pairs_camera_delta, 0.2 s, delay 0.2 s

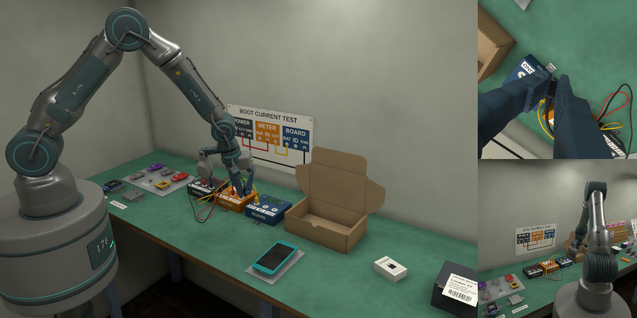R 13 111 1268, 24 84 49, -96 11 27, 10. Base. Camera 1606, -6 -92 -39

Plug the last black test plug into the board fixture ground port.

position x=+63 y=+1 z=+34 rotation rx=+20.7 ry=+12.0 rz=+6.1 grip=-10 | base forward=+0 left=+0 turn_left=+0.0
